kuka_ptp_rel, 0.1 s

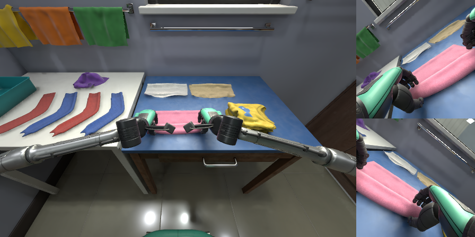R joints 68 51 -75 122 15 -69 77, 545 -102 785, 25 8 -96, 97 2 26, 37, tips 15 21 125, 21 72 125, 4 73 125, -12 73 122, -28 75 109. L joints 71 50 -80 123 15 -73 82, 538 100 784, 25 -6 -97, -97 -2 -25, 36, tips 15 -21 125, 21 -72 125, 4 -73 126, -13 -73 122, -28 -75 110. Torso joints 164. Base. Head 0 33. Camera 188 0 1205, 69 0 -72, 0 -100 0

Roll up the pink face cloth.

R: PTP_REL {A1 -0.85, A2 0.32, A3 -0.35, A4 0.51, A5 -2.27, A6 0.37, A7 1.18}
L: PTP_REL {A1 -0.51, A2 0.39, A3 -0.69, A4 0.52, A5 -2.13, A6 0.35, A7 0.90}
L: GRIP(36.3)
